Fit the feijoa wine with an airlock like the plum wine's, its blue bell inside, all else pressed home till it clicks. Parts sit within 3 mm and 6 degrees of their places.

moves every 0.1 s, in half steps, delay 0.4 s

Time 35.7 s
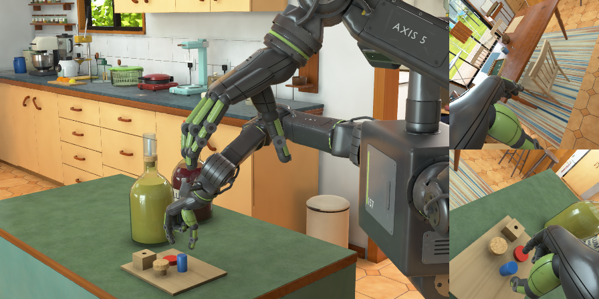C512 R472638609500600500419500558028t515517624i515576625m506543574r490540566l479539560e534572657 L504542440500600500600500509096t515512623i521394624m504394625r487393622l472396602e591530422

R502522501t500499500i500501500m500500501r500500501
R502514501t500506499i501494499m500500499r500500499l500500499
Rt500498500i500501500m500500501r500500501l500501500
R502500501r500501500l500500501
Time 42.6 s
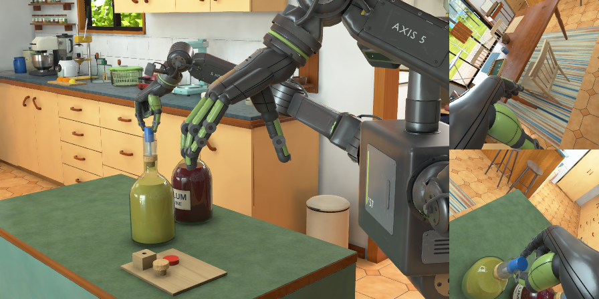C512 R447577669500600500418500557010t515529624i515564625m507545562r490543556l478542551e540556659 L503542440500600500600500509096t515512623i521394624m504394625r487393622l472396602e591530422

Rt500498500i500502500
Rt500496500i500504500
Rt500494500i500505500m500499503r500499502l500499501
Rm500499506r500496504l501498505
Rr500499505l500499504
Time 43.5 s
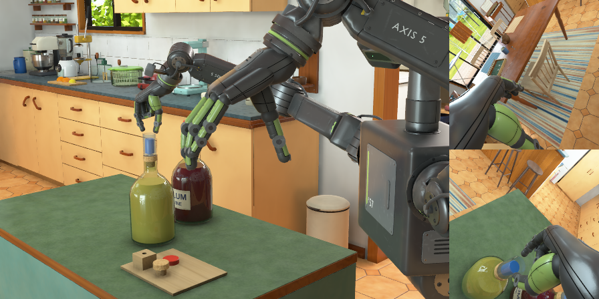C512 R447577669500600500418500557020t515523624i515571625m507544568r490540560l478540554e540556659 L503542440500600500600500509096t515512623i521394624m504394625r487393622l472396602e591530422

Rm499500502r500500502
R503494499m500500502
Rm500500502r500499501
Rr500499501
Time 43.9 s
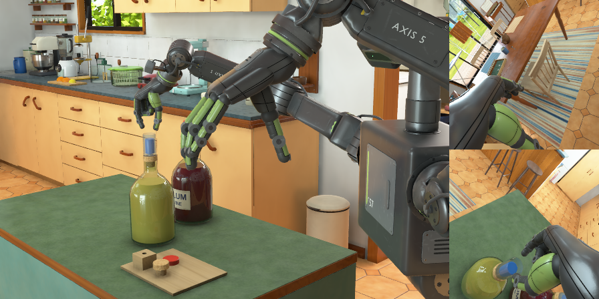C512 R447574670500600500418500557020t515522624i515571625m506544572r490541564l479539559e539554658 L503542440500600500600500509096t515512623i521394624m504394625r487393622l472396602e591530422

Rt500499500i500502500
Rt500492502i501510502m499501512
Rt500480501i502521501m499510532
Rt500472499i504526499m498539546
Rt500474497i507522497m501559537
Ri505513497m501544517
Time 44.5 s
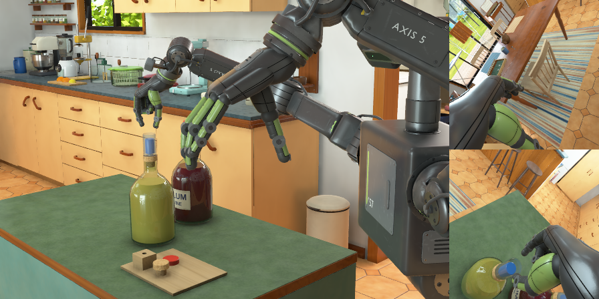C512 R447574670500600500418500557024t515520625i515575626m506543577r490540566l479539559e539554657 L503542440500600500600500509096t515512623i521394624m504394625r487393622l472396602e591530422

Ri504506499m502527502
Ri502503500m501511500
Rm500506500
R501494492t500511501i500488501m500488500
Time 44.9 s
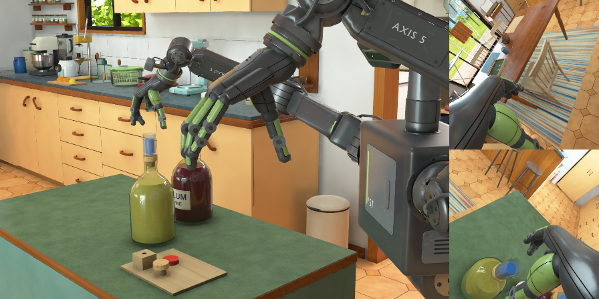C512 R447574670500600500418500557096t515488623i522604624m506598626r490540566l479539559e539554657 L503542440500600500600500509096t515512623i521394624m504394625r487393622l472396602e591530422

R496488479500502500500i500487501m500488500
R491490459500504500500t500514501i500488500m500489500
R487498440500506500500t500509500i500494500m500495500
R483510423500506500500i500499500
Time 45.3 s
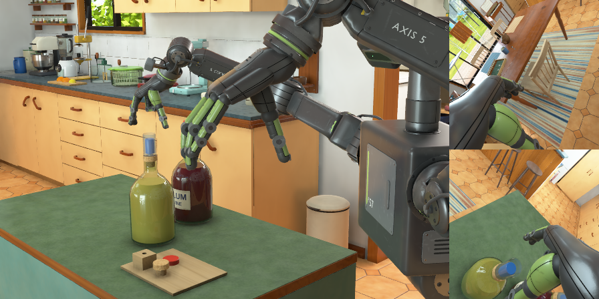C512 R447574669500600500418500557096t515490624i524602625m506603626r490540566l479539559e539554657 L503542440500600500600500509096t515512623i521394624m504394625r487393622l472396602e591530422

R483520412500506500500t500504500i500496500m500496500
R492536414500508500500t500503500i500496500m500495500
R505556424500508500500
R518572438500508500500t500505500i500499500m500498500e503514508
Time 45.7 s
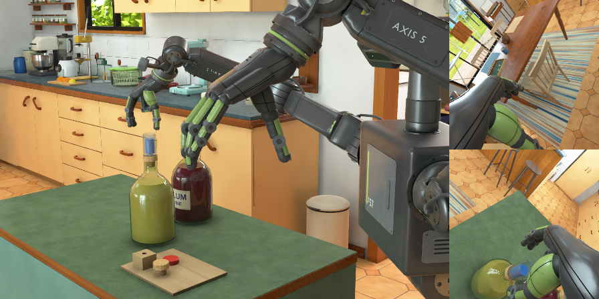C512 R443575654500600500421500561070t515505624i523590626m506591626r490540566l479539559e535553654 L503542440500600500600500509096t515512623i521394624m504394625r487393622l472396602e591530422

R528580451498508499500t501500500e507520514
R531584459498506499500t500499500i500499500m500499500
R534588467498506499500t500499500
R536588472500506500500
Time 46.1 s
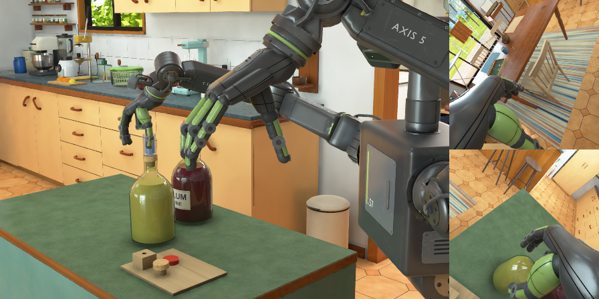C512 R444586640500600501424499565063t515508624i523586626m506587626r490540566l479539559e533555653 L503543440500600500600500509096t515512623i521394624m504394625r487393622l472396602e591530422

R537588475500508500500
R537590475498508499500
R537590475498508499500
R536586476500506500500
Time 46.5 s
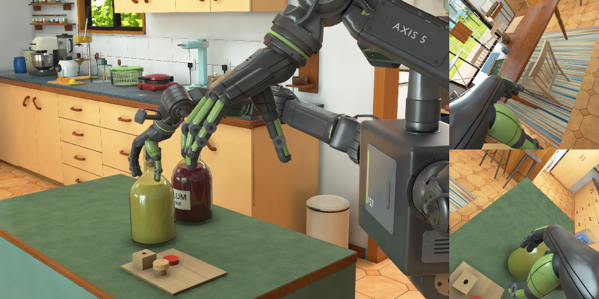C512 R451606632499600500427499569063t515508624i523586626m506586626r490540566l479539559e535562657 L503542440500600500600500509096t515512623i521394624m504394625r487393622l472396602e591530422

R534584478500506500500
R528576481500506500500
R522564485500506500500e492514494
R513548490
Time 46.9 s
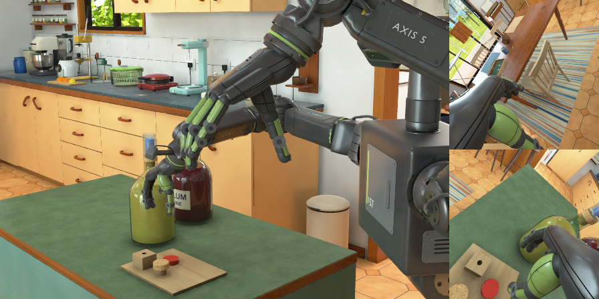C512 R459626626500600500431500573063t515508624i523586626m506586626r490540566l479539559e536569658 L504542440500600500600500509096t515512623i521394624m504394625r487393622l472396602e591530422

R506532496
R504518502
hold
R502500501
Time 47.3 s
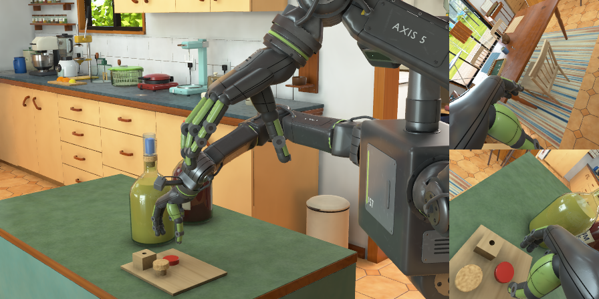C512 R464641623499600500434500575063t515508624i523586626m506586626r490540566l479539559e534573657 L503542440500600500600500509096t515512623i521394624m504394625r487393622l472396602e591530422

hold
hold
R501508498t500502500m500499500
R501520498t500506500i500498500m500497499r500500499
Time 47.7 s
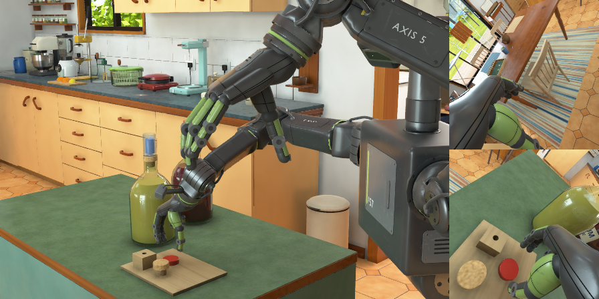C512 R464644623499600500434500575063t515508624i523586626m506586626r490540566l479539559e534574657 L504542440500600500600500509096t515512623i521394624m504394625r487393622l472396602e591530422

R502526496t500501500i501500500m500499500r500500501
R502524496501500498500t500505500i500497500m500497500r500500499
R503524499t500501500i500497500r500500501
R502524501t500504500i500499500r499500500
R502518501t500499500r500500501
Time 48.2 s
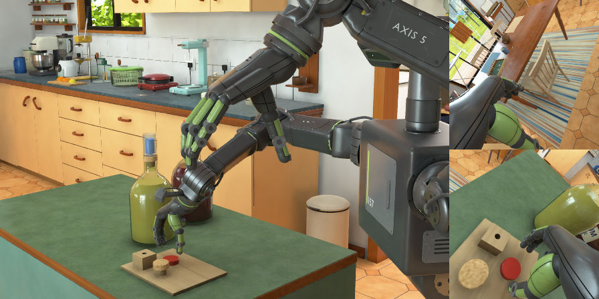C512 R464648622500600500434500575058t515511624i524585626m506584625r490540565l479539559e533575656 L503542440500600500600500509096t515512623i521394624m504394625r487393622l472396602e591530422

R503512499t500499500i500499500
hold
R502500501
hold
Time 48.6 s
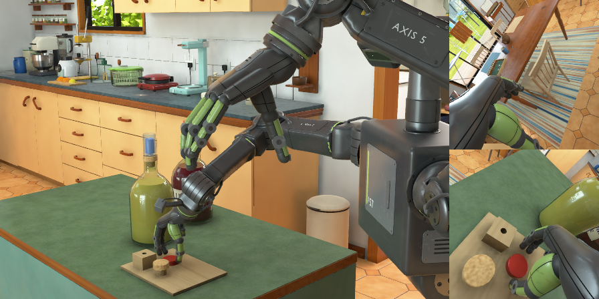C512 R464653622500600500434500575054t515514624i524583626m506582625r490540566l479539559e531578655 L503542440500600500600500509096t515512623i521394624m504394625r487393622l472396602e591530422

Rm500499500
Rt500505500i500495500m500495500
hold
Ri500495500m500495500
Rt500504500i500494500m500495500
Rt500504500m500495500
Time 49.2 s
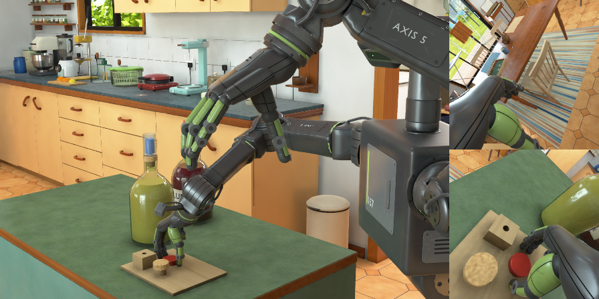C512 R464654622500600500434500575053t515513624i524581626m506581625r490540566l479539559e531578655 L504542440500600500600500509096t515512623i521394624m504394625r487393622l472396602e591530422

Rt500504500i500494500m500495500
Rt500504500i500494500m500495500
Rt499500500i500494500m501500500
Rt500503499i500498499m500499499
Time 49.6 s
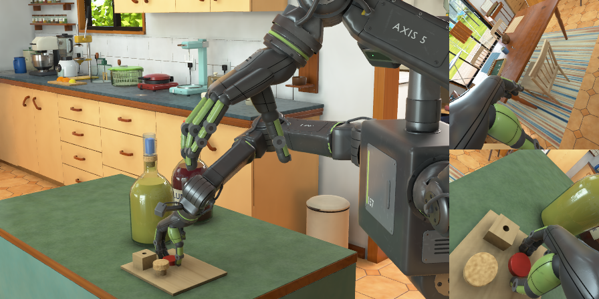C512 R464654622500600500434500575042t515517624i524575626m506575625r490540566l479539559e531578655 L504542440500600500600500509096t515512623i521394624m504394625r487393622l472396602e591530422

Rt500509499i499496499m500497499r500500498l500501499
Rt502515497i499494498m500494498r500500497l500500497
Rt502516497i499492498m500493498r500500497l501500497
R502496501m500492498r500500497l501501497
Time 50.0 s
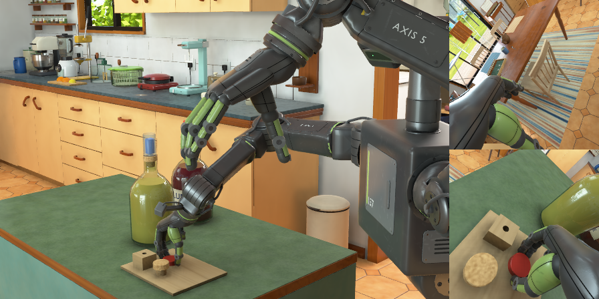C512 R464654622500600500434500575039t515518625i524571626m507572626r490540566l479539559e531578655 L503542440500600500600500509096t515512623i521394624m504394625r487393622l472396602e591530422

R501480503r500500497l501501498
R502460505500498500500t501512498i499493499m500494499r500500497l500500498
R504438511500496500500t500510498i499494499m500495499r500500497l500500498
R507424518500496500500l500500498
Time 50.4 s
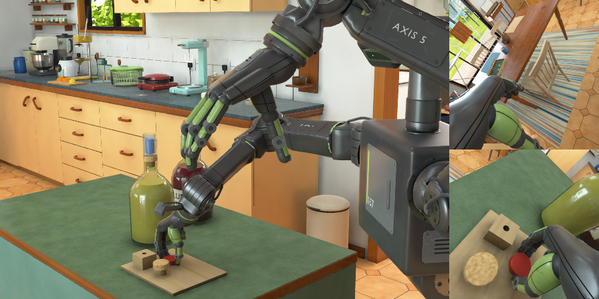C512 R464654622500600500434500575036t515520624i524571625m507572625r490540563l479539556e531578655 L504542440500600500600500509096t515512623i521394624m504394625r487393622l472396602e591530422

R510410526499496502500r500501497l500501498
R510400533500496500500
R511396535500496500500
R510396537500496500500t501511498i499495499r499501499l500501499
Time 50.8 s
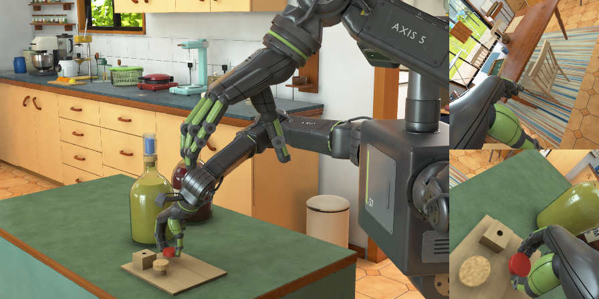C512 R464644623500600500433500574037t515519624i524571625m507572625r490540560l479540554e535574658 L503542440500600500600500509096t515512623i521394624m504394625r487393622l472396602e591530422

R512396538500496500500e532472516
R512396538500496500500e529470513
R513396536500496500500r500501499
R513398536500494500500
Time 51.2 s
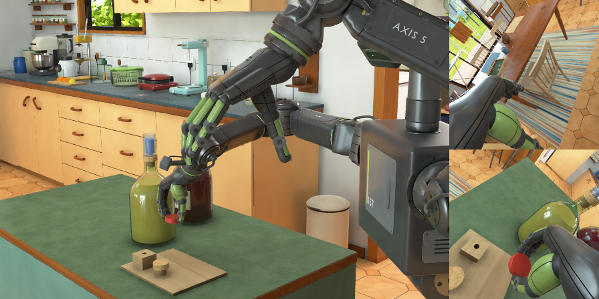C512 R466622631500600500431500572037t515519624i524571625m507572625r490541557l479541552e544568664 L504542440500600500600500509096t515512623i521394624m504394625r487393622l472396602e591530422

R511398540
R509398541500496500500
R500402546500496500500
R489408552500496500500
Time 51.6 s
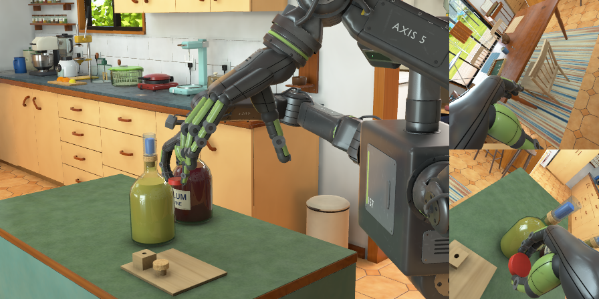C512 R468599639500600500428500570037t515519624i523571625m507572625r490542556l478541551e550563666 L504542440500600500600500509096t515512623i521394624m504394625r487393622l472396602e591530422

R470426563500496500500
R451450573500496500500t502512498i500494499m499494498r500501499
R439484571502496501500t502514498i500493499m499493498
R433508565502496501500t502515498i499492499m499492498
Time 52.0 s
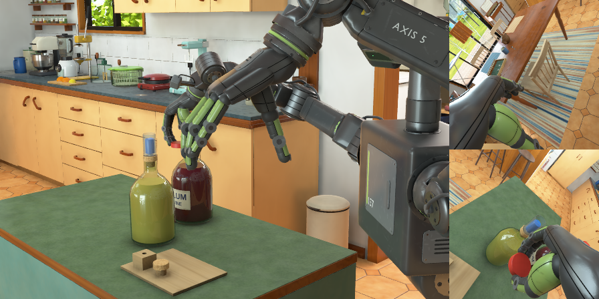C512 R468575650500600500426501567037t515519624i523571625m507572625r490542556l478541551e550558665 L504542440500600500600500509096t515512623i521394624m504394625r487393622l472396602e591530422

R440520553502496501500
R453522538501496503500t501515497m500493498
R468518528
R479512517504498502500
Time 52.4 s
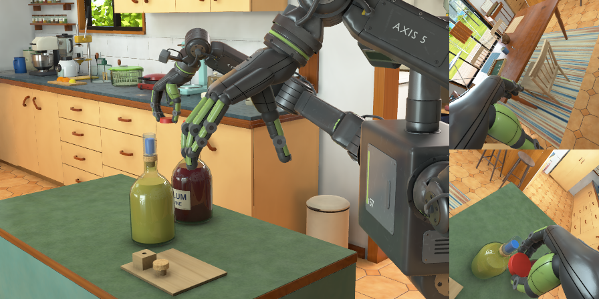C512 R457569664501600499424501565036t516520624i524571626m506571625r490543556l478541551e543554660 L504542440500600500600500509096t515512623i521394624m504394625r487393622l472396602e591530422

R490504509
hold
R503498499t500510498i500495498m500495498
R503498499499500502500
